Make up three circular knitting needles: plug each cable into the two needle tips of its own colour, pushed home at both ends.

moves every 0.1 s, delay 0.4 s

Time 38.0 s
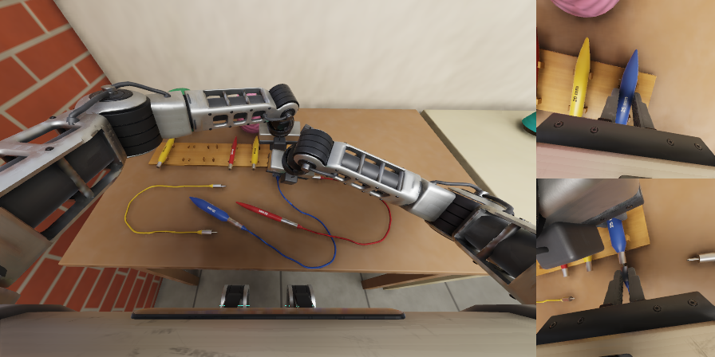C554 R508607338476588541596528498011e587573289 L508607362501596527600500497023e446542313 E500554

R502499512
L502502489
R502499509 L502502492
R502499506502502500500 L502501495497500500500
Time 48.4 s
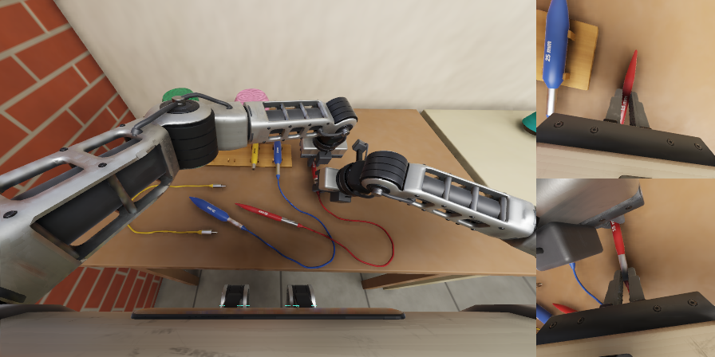C554 R536608325475587541596528500011e614563269 L536608349500597526600500499013e470543308 E500554

R502499507503502499500 L503500492497502500500
R502499504501502499500 L503499495498502500500
R502499501500501499500 L503499498500501500500
R502500499 L502499501
R501500499499500500500 L501499501501500500500
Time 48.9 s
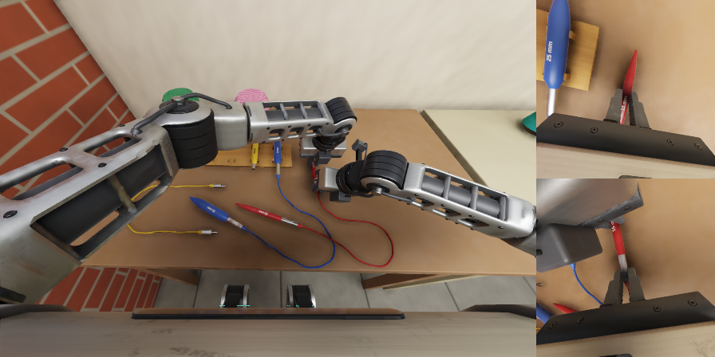C554 R536608325474588541596528500011e613563269 L536608349500597526600500499013e470543308 E500554

R500500498 L500500502
hold
hold
R500500500500500500500
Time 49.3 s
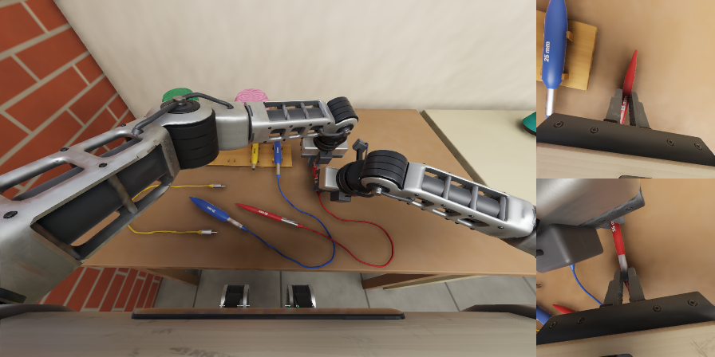C554 R536607325476588541596527498011e613564269 L537608349500597526600500498013e471543308 E500554

hold
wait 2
R500500500
hold
hold
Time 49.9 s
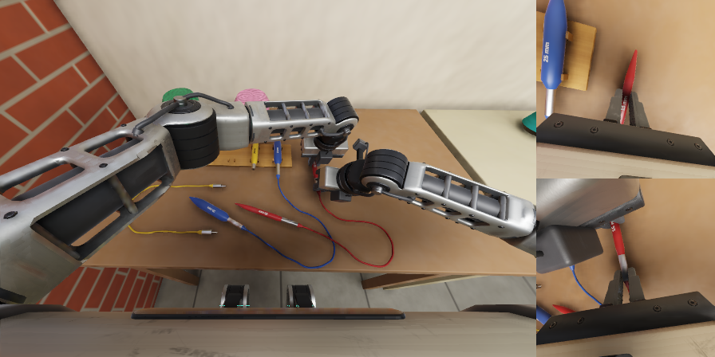C554 R536607326476588541596528498011e613563269 L537608349501597526600500498013e471543308 E500554

hold
R500500499500500500511
L500504500
L500507500
R500497498 L501506499
R501494495500500500514 L500502499500500500513
R505487493 L500500499
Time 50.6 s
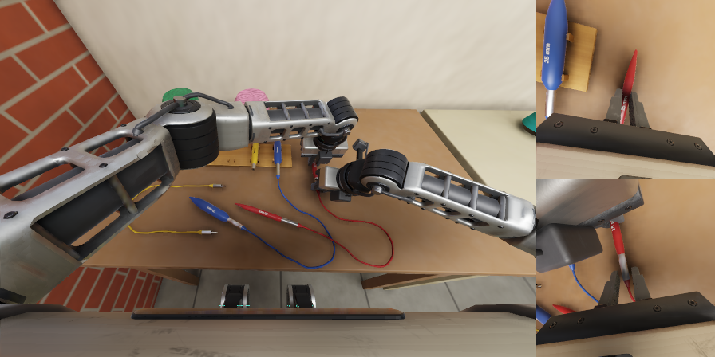C554 R536608325476588541596528498022e613563269 L537608349500596527600500498013e471543308 E500554

R511482494499500499500
R526484501498500498500 L500497500
R539490509498500497500 L500494499500501500508
R546494517498500497500 L496487496500503500500
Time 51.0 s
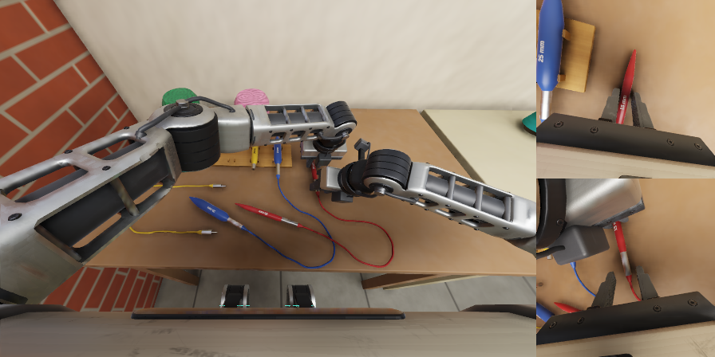C554 R537606324476588541596528498036e614563269 L537610349500596527600500498026e471544307 E500554

R546496523498500497500 L490483493500506500500
R536497529498500496500 L481486488501511500500
R522497534499500496500 L474492483501516500500
R497498536499500496500 L470496480501518500500
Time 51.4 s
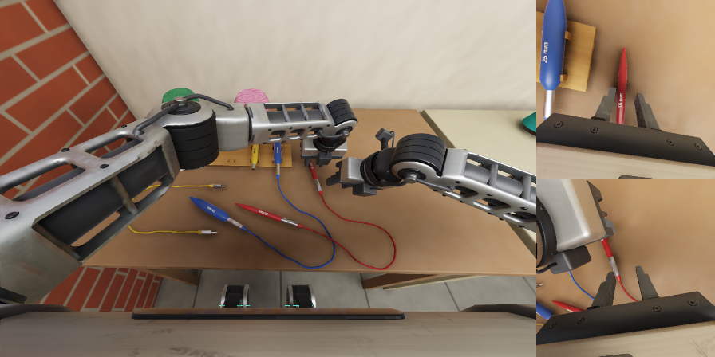C554 R549600326478590539597524498036e620555265 L536608349501596527600500497034e470543308 E500554

R476499534498500496500 L469497478501519500500
R460500529498500496500 L469498477501519499500
R453501523498500496500 L470498478501519499500
R450501518498500496500e459509541 L470499478501519500500
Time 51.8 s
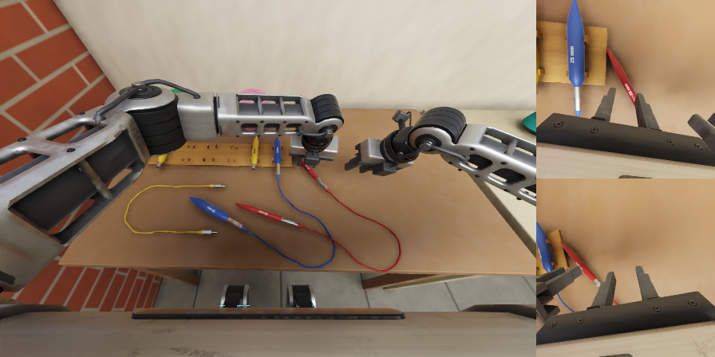C554 R562599339483592537598519497036e622550265 L528602343506596528598500479034e457540312 E500554

R449501516499500496500 L470499477501519500500
R449501514499500496500 L469499477501519499500
R448502512498500496500 L469499477501518499500
R448501512498500497500 L469500477501518499500
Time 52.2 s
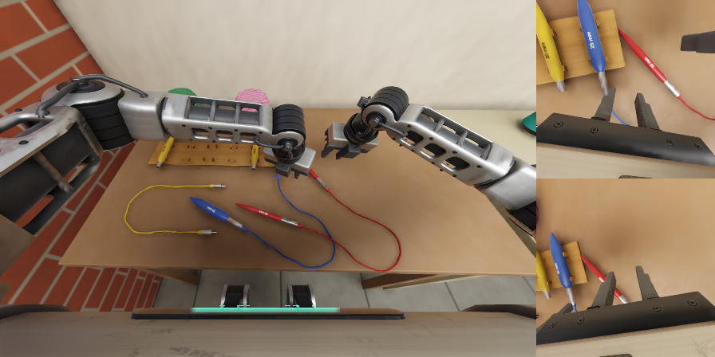C554 R545599350488594533599514497036e607559283 L515601333515595527588500453034e438539313 E500554

R448501512499500497500 L470500478501519499500
R448501511499500497500 L470500478501519499500
R448502509498499496500 L469501477500519499500e462493478
R452501508498500497500 L469501477500519499500e464491476
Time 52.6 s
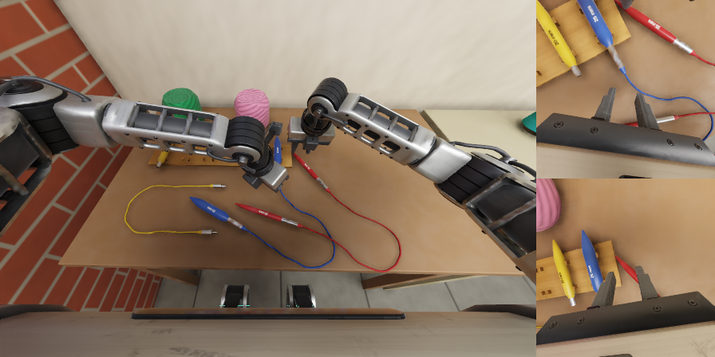C554 R523600356494595530600508497036e588560298 L502601324523594524572500430034e420537309 E500554

R458501507499500497500 L469501477501518499500e465492473
R472501505 L470501476500518498500
R485500503 L469501476500519498500
L469502477500519499500
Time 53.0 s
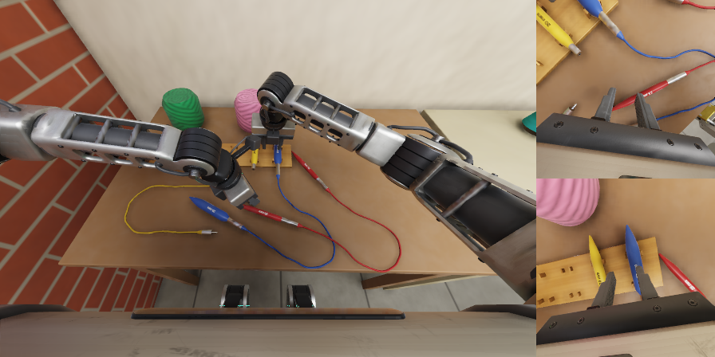C554 R501600361499596528600502497036e565558306 L488601314531594518549500413034e403535301 E500554

L470503477500519499500
L472502478500518499500
R500501500 L475502481500515499500
L483502487500510499500
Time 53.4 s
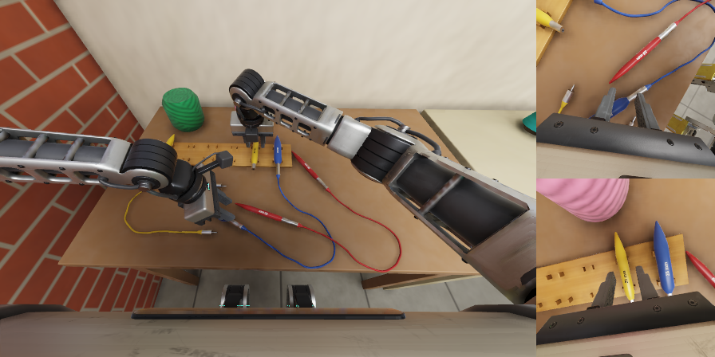C554 R490600362501596527600500497036e550555308 L475601304537592509524500403034e388532287 E500554

L491501494500506500500
L497500498
hold
hold
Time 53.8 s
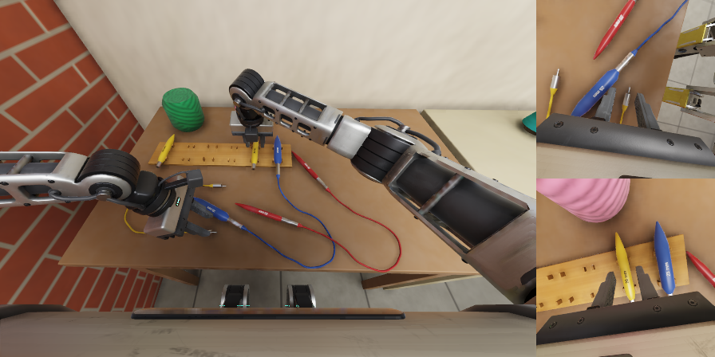C554 R490600363501596527600500497036e550555308 L464602295540592500501500400034e378530272 E500554

R499503500499500500496 L499504499500501500488
R499508501 L497509498
R498514500 L496514498500501500500
R499516500 L497517498
R499513500 L499514499
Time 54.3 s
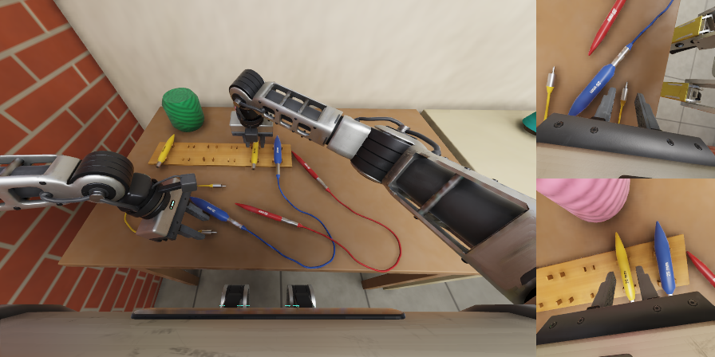C554 R490600363501596527600500497036e550555308 L462602294540592499497500400034e376530269 E500554

R500508500 L500508500
R500504500
hold
R500500500
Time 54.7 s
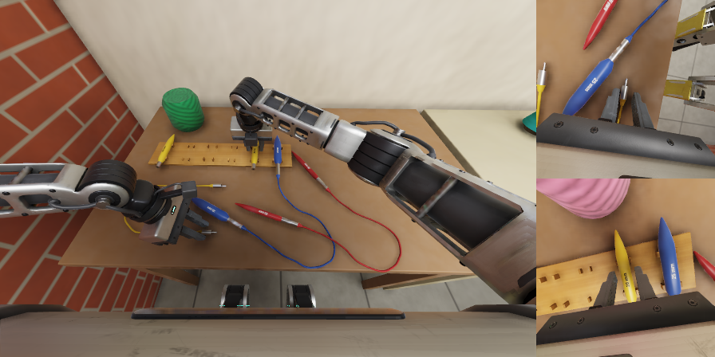C554 R490605363501596526600500497032e549556307 L461608293540592498495500400022e376532269 E500554

R500500500500499500468 L500500500500500500478
hold
hold
hold
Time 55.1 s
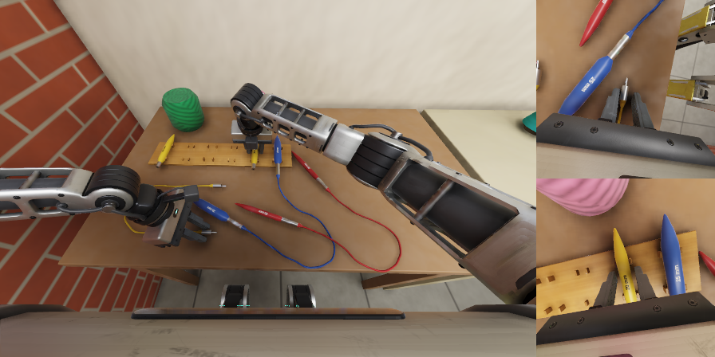C554 R490608363501596526600500497032e548557307 L461610293540592498495500400022e377533269 E500554

R500499500
R500498500 L500498500e501496502
R500496500 L501495500
R500490500 L508489500499497500500
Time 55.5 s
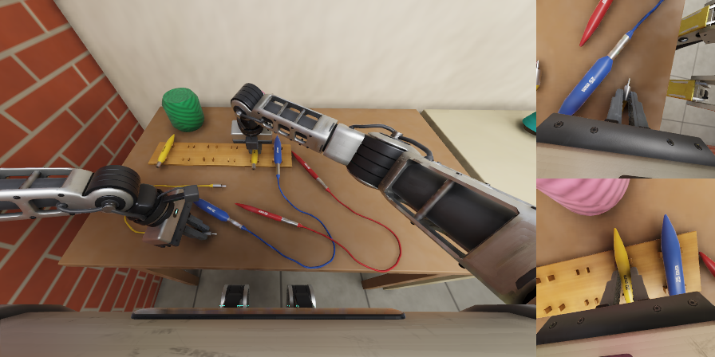C554 R490608363500596526600500498018e549557307 L461610293540592498495500400011e377533269 E500554

R500484500 L517485499498493500500
R503480498500501500500 L529483499497488500500
R509480495 L538483499497484499500
R521486490500502500500 L544485498497483499500
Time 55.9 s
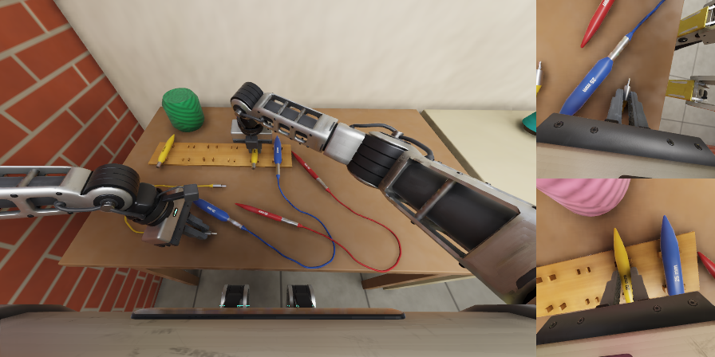C554 R490607363501596526600500498018e549557307 L461608293540592498496500400011e377532270 E500554

R532493484500503500500 L545487499496482499500
R539499479500504500500 L546489499496481499500e540510543
R542501477499504499500 L546491499496481498500e545511539
R544503476499504499500 L546493498497481498500e549514535
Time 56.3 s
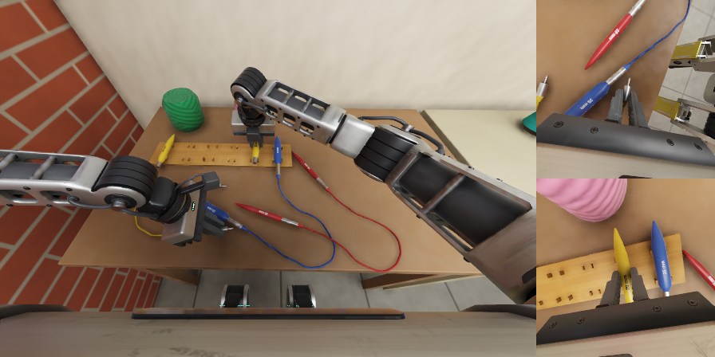C554 R492598361501596527600500497018e551554308 L475601293540592502515496401011e382532280 E500554

R544503476499505500500 L546495498497481498500e552516530
R544504476500505500500 L546498499497481498500e554515525
R545505476500504500500 L546500499496481497500
R544505476499504500500 L546501499497481497500
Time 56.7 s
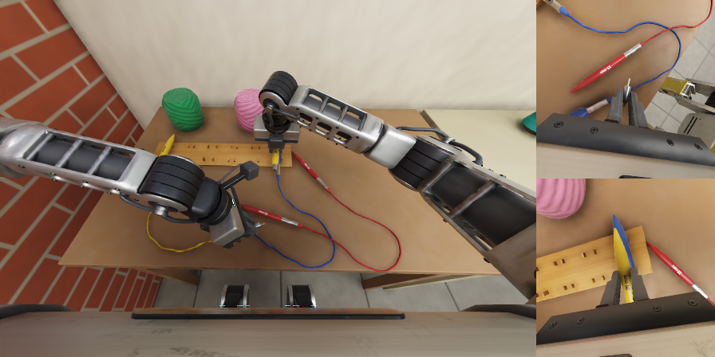C554 R509598352503596527600500491018e568558306 L494597292540591508540490409011e399537298 E500554

R544505477499504500500 L546503498497482497500
R543506477500504499500 L546505498497482497500
R543507477500504499500 L545508499498482497500
R543507476499505500500 L545509499498482497500e549515494
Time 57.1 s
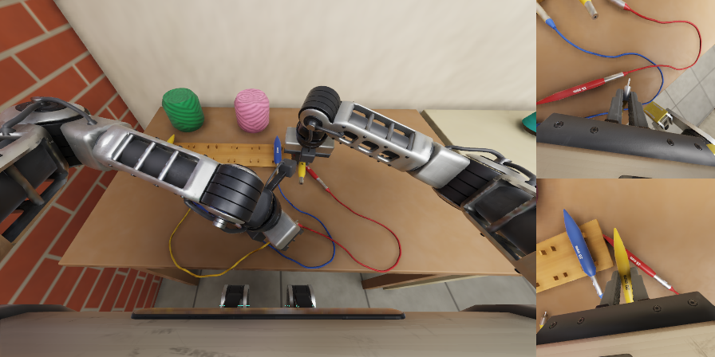C554 R528599342504596527599500485018e587561298 L514596292540591515563484424011e422544309 E500554

R543507477499505500500 L544511499498482496500e546513491
R540508477500504500500 L543513499499482496500
R534509478500503500500 L540514499499483497500
R523509481500502500500 L532513499499486497500
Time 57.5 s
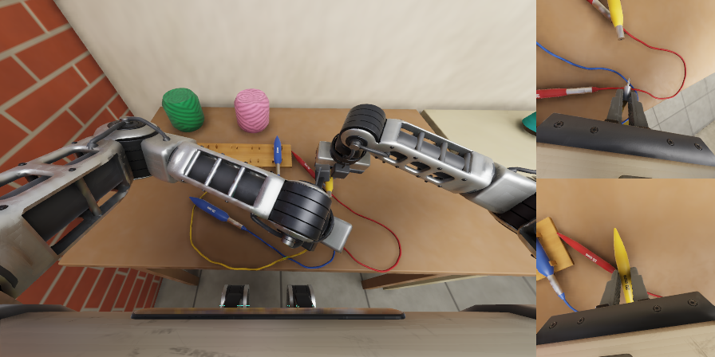C554 R547602332506596526598500479018e604560285 L534599291538590522580479444011e445552310 E500554

R511509484 L521512500499491498500
R502507488 L511508500500495499500
R500504493
R499502497 L500501500
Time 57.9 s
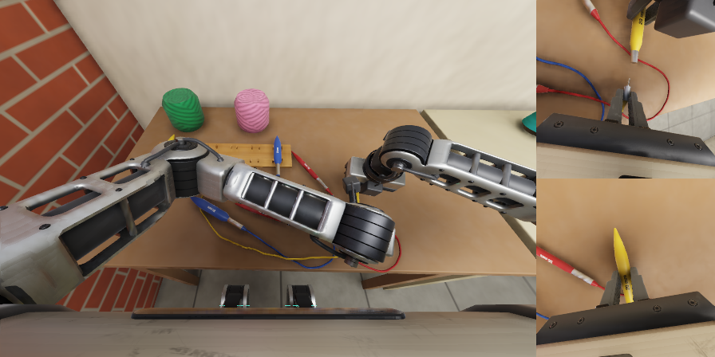C554 R562605322507596526596500473018e618555270 L552604291536589529591474467011e464558304 E500554

hold
R500500499
hold
hold
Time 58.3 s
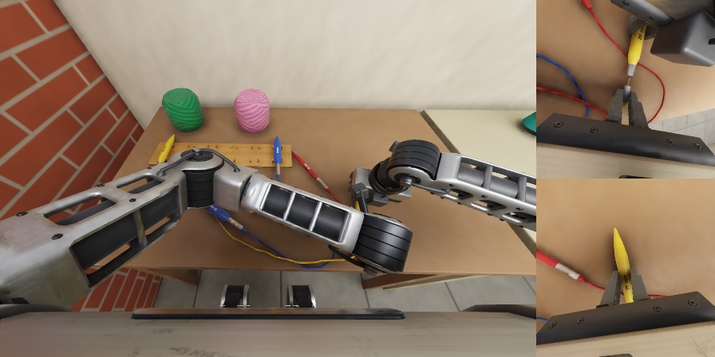C554 R564608318507596526596500473018e621553265 L556607291535588532593473474011e470561301 E500554

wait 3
L500500502
L500500503
R499500500 L501500505
R499500499 L502499508
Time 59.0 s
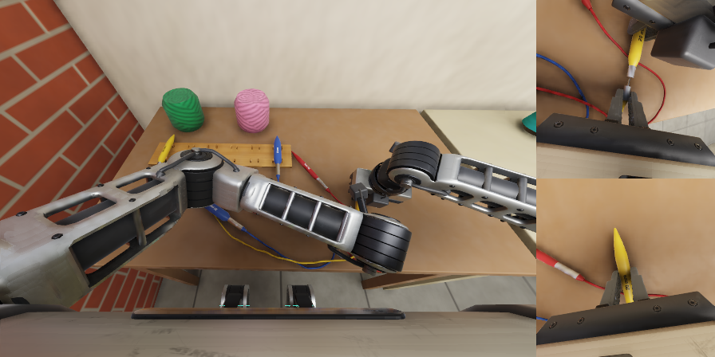C554 R564608318507596526596500473018e621553265 L556607291535588532592473473011e470561301 E500554

R499500496498500500500 L503499510501500499500
R499501494497500501500 L503499511502500499500
R497501493497500501500 L503500512503499499500
R497502491 L503500513
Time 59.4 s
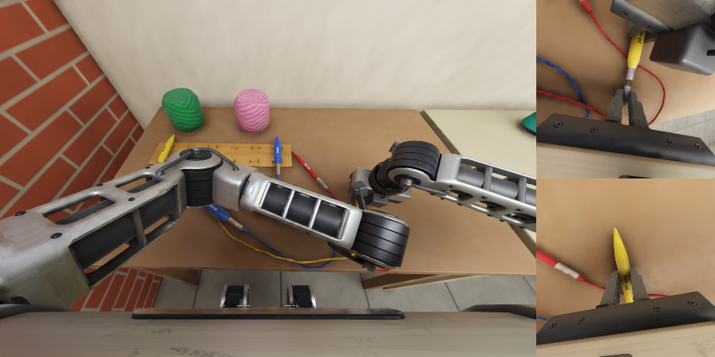C554 R564608318507596526596500473018e621553265 L556607292535588531592473473011e470560301 E500554

R496502491 L502500511503499499500
R496502490496500502500 L502499511
hold
L501499511
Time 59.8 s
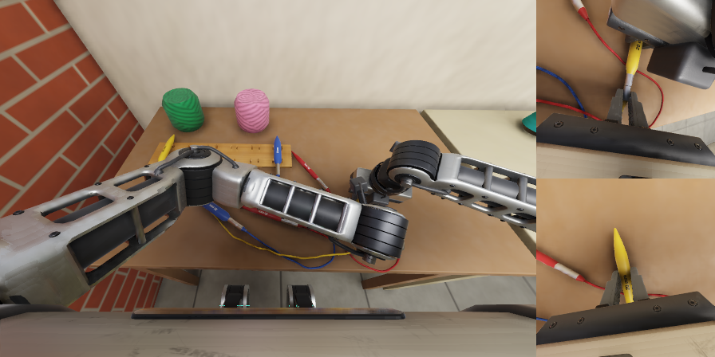C554 R564608318508596526596500472018e621553265 L557607294536588532592472473011e470560301 E500554

R496502493497499501500 L500500508
R497501496498499500500 L500500505502498500500
R498501499499499500500 L499500502500499500500
R500500501500500500500 L499500500499499500500
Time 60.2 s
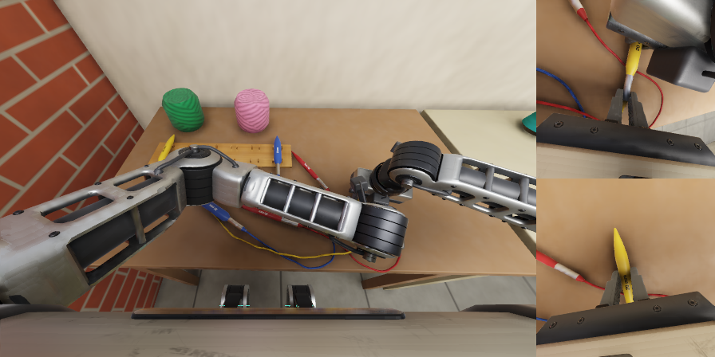C554 R564608318508596526596500472018e621553264 L557607294536588531592472472011e470560301 E500554

R500500502 L499500499
hold
hold
L500500498499500500510
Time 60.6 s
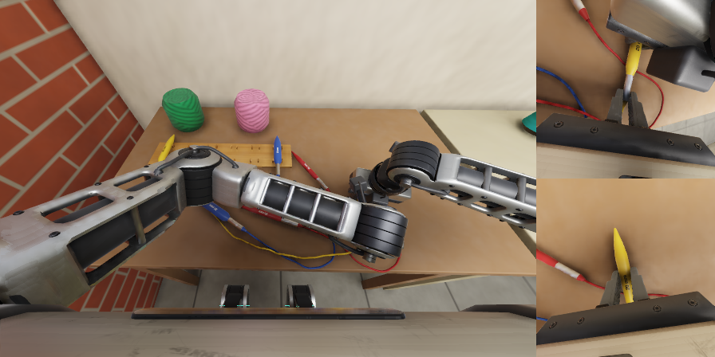C554 R564608318507596525596500472018e621553265 L557607294536588531592472473011e470560301 E500554

L500500498499500500507
hold
R500500500 L499501498499501501500
L498501495498501502500
L497501491496502504500
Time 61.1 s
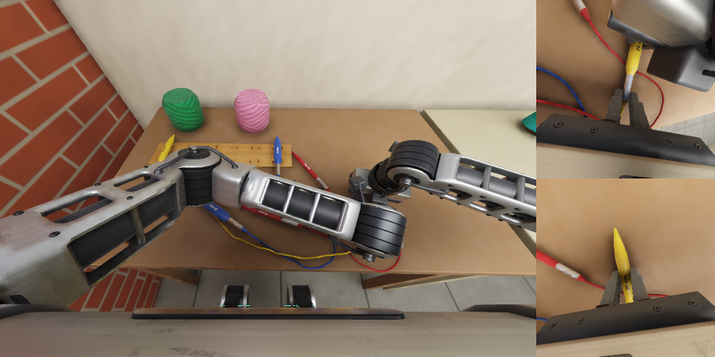C554 R564608318508596526596500472018e621553265 L557607294536588531592472474021e469560301 E500554

L496500488494503504500
L497500490495503503500
L498500493497502502500
L499500497498501501500
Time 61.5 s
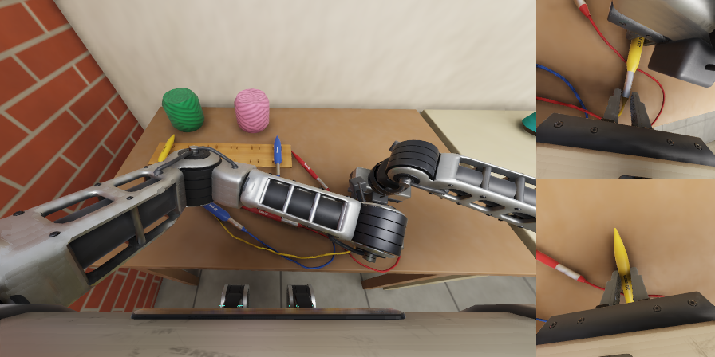C554 R564608318508596526596500472018e621553265 L557607293535589529592473473018e470560301 E500554

hold
hold
L500500500500500500490
hold
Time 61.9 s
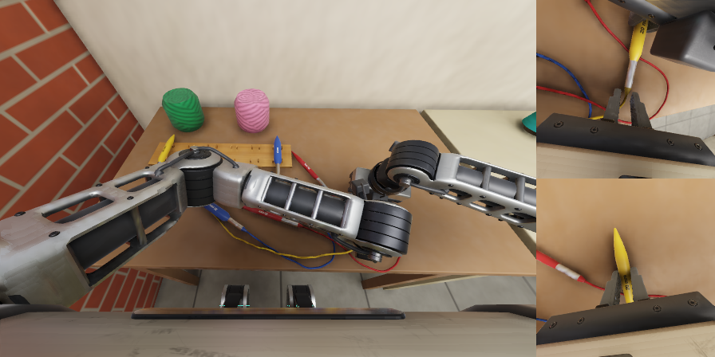C554 R564608318508596526596500472018e621553265 L555608289531592522593475471018e470560301 E500554

hold
hold
hold
R500500498499499500500 L501500503501500500500
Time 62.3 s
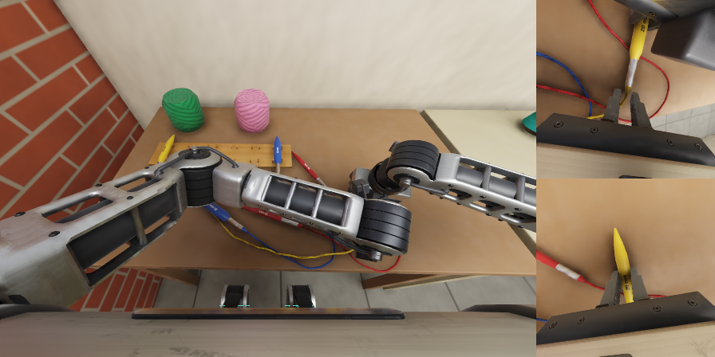C554 R564608318508596526596500472018e620553265 L555608289531593521593475471016e470560301 E500554

R499500495498499500500 L502500506
R498501493497500501500 L502500508502500500500
R498501492 L502501509503500500500
R497501491496500501500 L502501510503499499500
R497500491496500501500 L502500509503499499500
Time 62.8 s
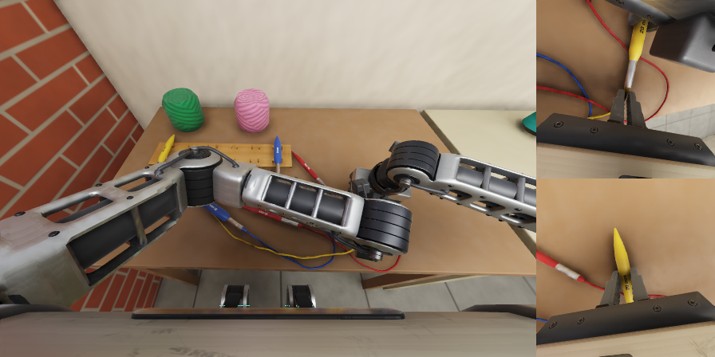C554 R564608318508596526596500472018e621553265 L556607289531593521592475471006e470560301 E500554

R497500493496500501500 L501500508
L501501506
R499500497 L501501503501500500500
R499500498 L500501501
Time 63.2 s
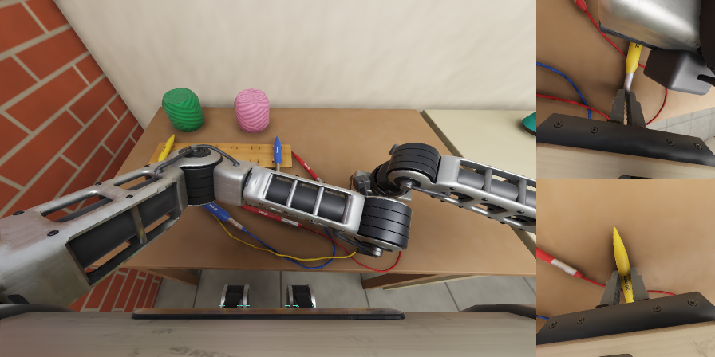C554 R563609316507597523596500472019e621553265 L556607292532592524592476470006e470560301 E500554

R501499502500500500500 L499502496499500500500
R502498507502500500500 L498502492497500501500
R503498511503500500500 L497502490496500501500
R503498510503500499500 L498501490496500501500
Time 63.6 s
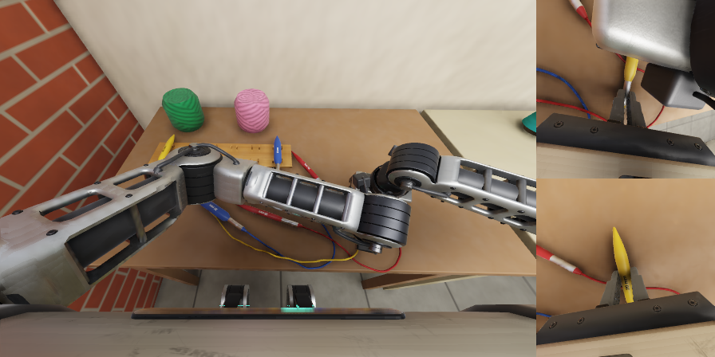C554 R563609314507597522596499472019e621553265 L557607294532591525592476470006e470559302 E500554

R502499506
L500500498
R500500500501500500500
hold
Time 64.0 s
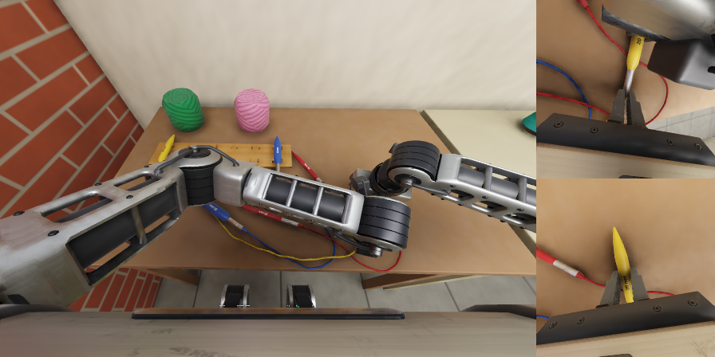C554 R564608317507597524596500472019e621553265 L556607291531592522593476471006e470560301 E500554

hold
hold
hold
R500503500 L500500500500500500516
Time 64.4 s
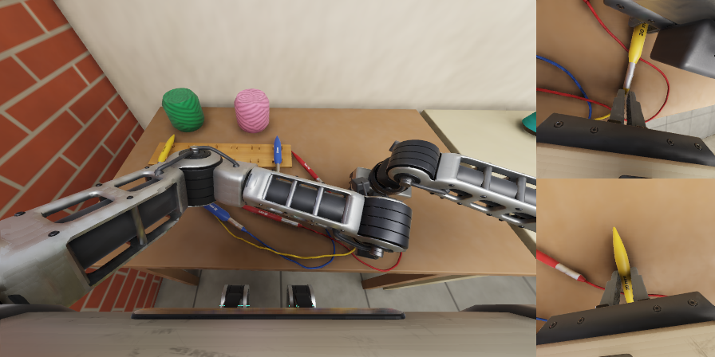C554 R564608318508596526596500472019e621553265 L556608290531593521593476471006e470560301 E500554

R500505500
L499497499
R500504500500500500514 L498494498500500500514
L491487499
L482483501500499501500
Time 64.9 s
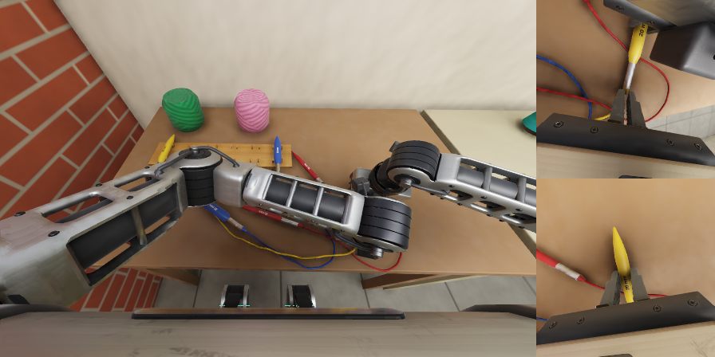C554 R564608318508596526596500472019e621553265 L556608290531593521593476471018e470560301 E500554

R499497500 L468486508500498502500
R499493500 L457492515500498502500
R493484501501499500500 L450496519500497502500
R485478502501497500500 L448498521501497503500
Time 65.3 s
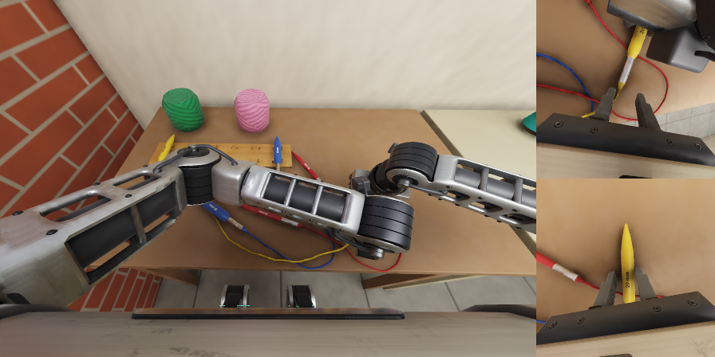C554 R564609318508596525596500472033e620554265 L554605289531593521593476471036e469559302 E500554

R472477504501494500500 L448499522501497503500
R460480506501492499500 L449499522500498503500
R451483506502491499500 L449499523500498503500e448488499
R448486506502491500500 L448499523500497503500
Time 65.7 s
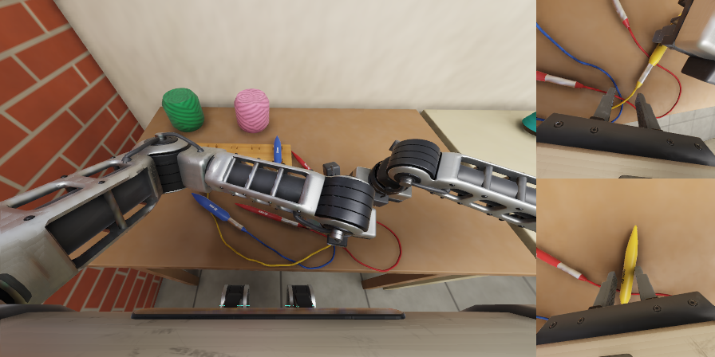C554 R563606318507596526596500473033e620553266 L537600295528593522594478474036e454558307 E500554

R448488506502490500500e462500542 L448499523500497503500
R447490507502490500500e464485544 L449499524500497503500
R447491507503490500500e463479541 L449499525500497503500
R446494506502490500500e458487534 L449499525500497503500
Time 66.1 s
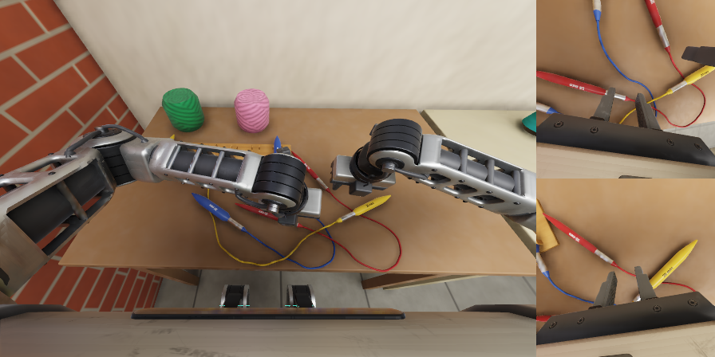C554 R547597320505596529599500483033e610559279 L515600304523594524596482478036e432554308 E500554

R446496506502490500500 L450499525500498502500
R446498506502490501500 L450499526500498502500
R446500506502490501500 L450499527500497503500
R446502506502490501500 L451500527500497503500
